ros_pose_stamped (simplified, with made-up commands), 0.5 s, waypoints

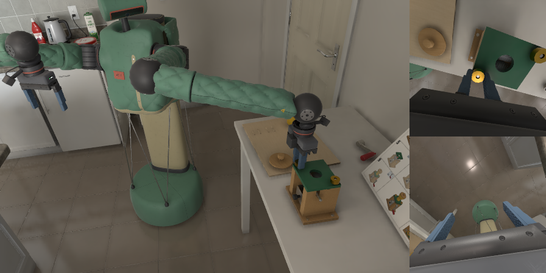R 684 1 361, 0 0 -100, 0 -100 0, 110. L 606 845 158, 0 0 -100, 90 44 0, 25. Base. Camera 1396 777 824, -77 -25 -58, -25 97 -8
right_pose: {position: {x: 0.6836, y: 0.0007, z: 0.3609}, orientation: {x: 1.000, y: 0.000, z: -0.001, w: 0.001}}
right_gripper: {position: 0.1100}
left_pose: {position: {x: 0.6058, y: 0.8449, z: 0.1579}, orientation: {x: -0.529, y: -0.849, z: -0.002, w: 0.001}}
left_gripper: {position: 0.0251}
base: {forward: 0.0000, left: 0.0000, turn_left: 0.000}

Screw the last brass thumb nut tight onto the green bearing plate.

left_pose: {position: {x: 0.6040, y: 0.8447, z: 0.1591}, orientation: {x: -0.552, y: -0.834, z: 0.000, w: 0.005}}
left_gripper: {position: 0.0381}
base: {forward: 0.0000, left: 0.0001, turn_left: 0.000}
